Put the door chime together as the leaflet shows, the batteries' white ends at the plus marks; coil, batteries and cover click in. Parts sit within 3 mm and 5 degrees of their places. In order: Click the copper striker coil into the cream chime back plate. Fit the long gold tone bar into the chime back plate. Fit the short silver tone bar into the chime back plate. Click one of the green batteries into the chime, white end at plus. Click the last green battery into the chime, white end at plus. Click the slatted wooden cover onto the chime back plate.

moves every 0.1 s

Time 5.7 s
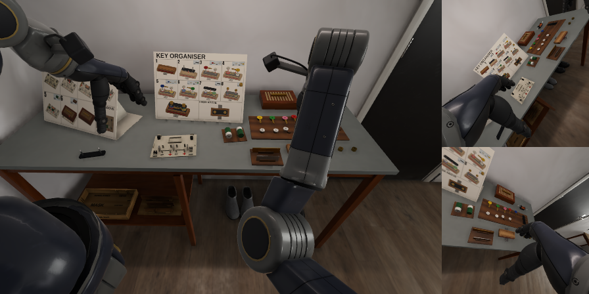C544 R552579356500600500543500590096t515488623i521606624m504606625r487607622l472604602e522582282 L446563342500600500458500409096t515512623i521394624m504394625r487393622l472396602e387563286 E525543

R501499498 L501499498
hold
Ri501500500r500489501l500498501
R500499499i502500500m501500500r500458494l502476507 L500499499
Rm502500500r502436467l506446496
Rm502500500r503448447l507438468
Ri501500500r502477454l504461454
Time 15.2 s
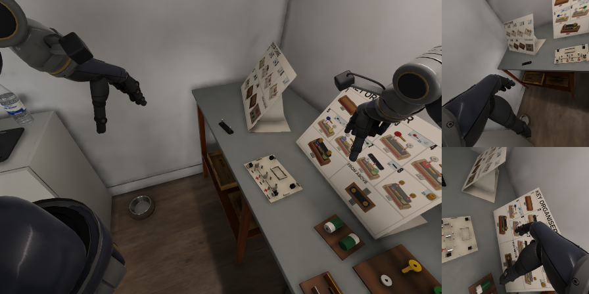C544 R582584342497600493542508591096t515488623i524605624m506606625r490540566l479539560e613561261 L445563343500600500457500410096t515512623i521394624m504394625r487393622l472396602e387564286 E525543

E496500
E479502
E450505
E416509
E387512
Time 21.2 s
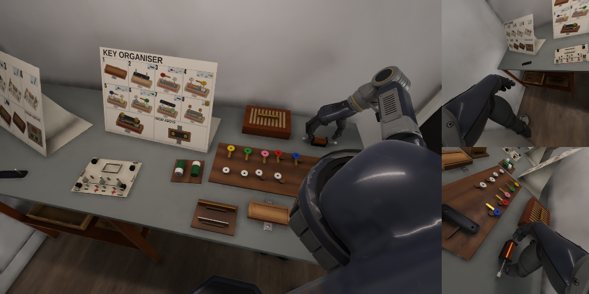C550 R591631373506600498402506520065t515507624i524587626m506587625r490540566l479539560e598590300 L374561241500600500556500417096t515512623i521394624m504394625r487393622l472396602e392561162 E466550

R500513499
hold
R500501499
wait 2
Rt500504500i500496500m500496500
Rt500505500m500495500
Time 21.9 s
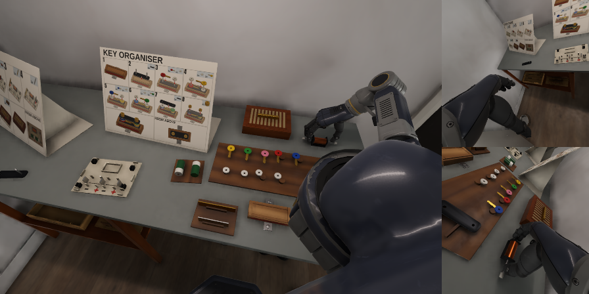C550 R591634373506600498402506520064t515507624i524586626m506586625r490540566l479539560e597592300 L374561241500600500556500417096t515512623i521394624m504394625r487393622l472396602e392561162 E466550

Ri500496500
Rt500505500i500496500m500495500
Rt500505500i500495500m500495500
Rt500505500i500495500m500495500
Rt500505500i500495500m501500500
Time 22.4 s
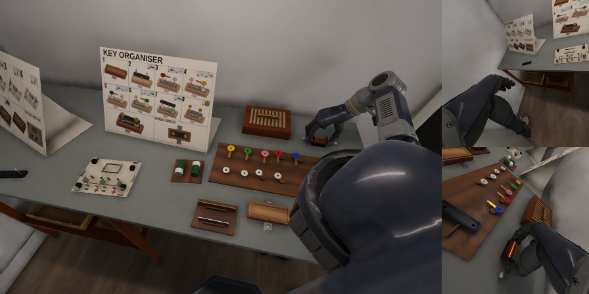C550 R591634373506600498402506520053t515511624i524580626m506579626r490540566l479539560e597592300 L374561241500600500556500417096t515512623i521394624m504394625r487393622l472396602e392561162 E466550

Rt500505500i500501500
hold
Rt500505500m500501500
Rt500505500
R500500499
Rt500505500
hold
Rt500505500
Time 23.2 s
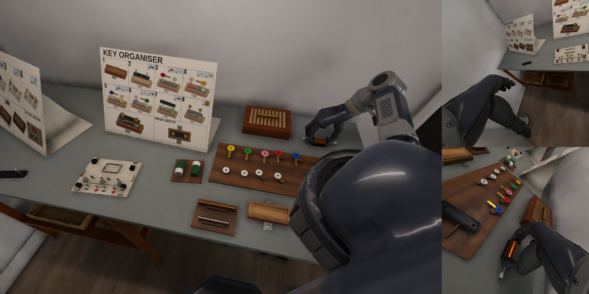C550 R591633373506600498402506520049t515516625i524581626m506581625r490540566l479539560e597592300 L374561241500600500556500417096t515512623i521394624m504394625r487393622l472396602e392561162 E466550

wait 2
Rt501506499i500497499m500497499
Rt502519496i499490499m500490498r500500498l500500498
Rt503532491i499484498m499484496r500500497
Rt503535489i498483497m499483495l501500497
Rt503536488i498482496m499482495r500500497
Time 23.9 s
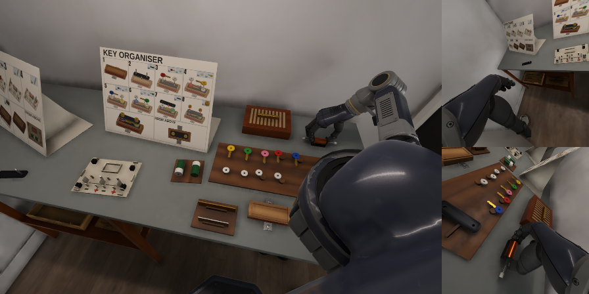C550 R591634373506600498402506520044t515519624i523579625m506579625r490540563l479539557e597592300 L374561241500600500556500417096t515512623i521394624m504394625r487393622l472396602e392561162 E466550

Ri498481496r500500497l501501498
Rl501501498
Ri499482497r500500497l500500498
Rl500500498
hold
Rr500501497l500501498
hold
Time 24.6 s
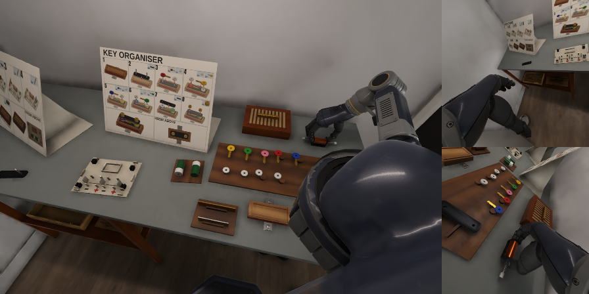C550 R591634373506600498402506520044t515520624i524579625m506579625r490540559l479540553e597592300 L374561241500600500556500417096t515512623i521394624m504394625r487393622l472396602e392561162 E466550

hold
R500498499r500501499l500501498
R500488499
R499475499e505489501
R493462498r499501499e507485500
